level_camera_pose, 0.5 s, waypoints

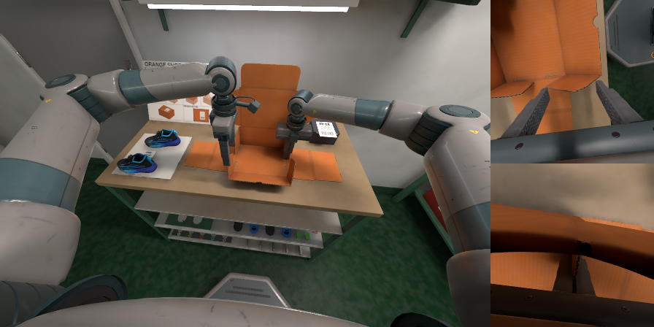R 187 537 516, 0 100 2, 99 0 -13, 2. L -56 416 416, 0 100 1, -13 1 -99, 86. Base. Head 6 49. Camera 553, 0 75 66, 100 0 0
R547634379500600502599500487002 L486604354500600501487501401086 B500500500 E500500

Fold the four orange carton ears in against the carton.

R547636379500600500599500487000 L487608364500600500487500401089
